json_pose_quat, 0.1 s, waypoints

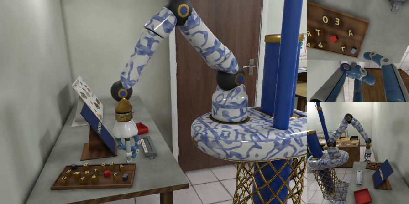R 492 52 99, 0 -1 -100, -89 46 0, 36, tips 0 28 103, 22 12 147, -22 12 147. Base. Camera 536 836 523, -18 -95 -27, -98 20 -5
{"arm": {"position": [0.492, 0.052, 0.099], "rotation": [0.004, 0.519, -0.855, 0.002], "gripper": 0.036, "thumb": [0.000, 0.028, 0.103], "index": [0.022, 0.012, 0.147], "middle": [-0.022, 0.012, 0.147]}, "base": [0.000, 0.000, 0.000]}

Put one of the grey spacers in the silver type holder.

{"arm": {"position": [0.503, 0.051, 0.081], "rotation": [0.004, 0.517, -0.856, 0.003], "gripper": 0.035, "thumb": [0.000, 0.029, 0.102], "index": [0.022, 0.013, 0.147], "middle": [-0.022, 0.013, 0.147]}}
